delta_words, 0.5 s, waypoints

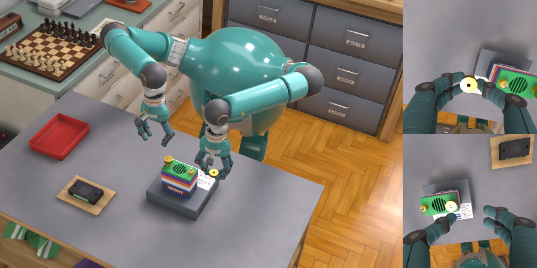R -100 1138 1194, 0 100 0, -84 0 53, 45, tips 0 -32 145, 12 30 146, -12 30 146. L 75 1184 1101, 0 100 -1, -96 0 28, 17, tips 0 18 145, 12 -17 146, -12 -17 146. Base. Camera 1366, 2 68 73, 100 -3 0

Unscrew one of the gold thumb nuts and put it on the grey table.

R right 36 down 5 near 27 tipaway 0 open 1t500500500i500500500m500500500 L right 40 down 122 near 20 cw 9 close 15t500488495i500509497m500509497 B500500500
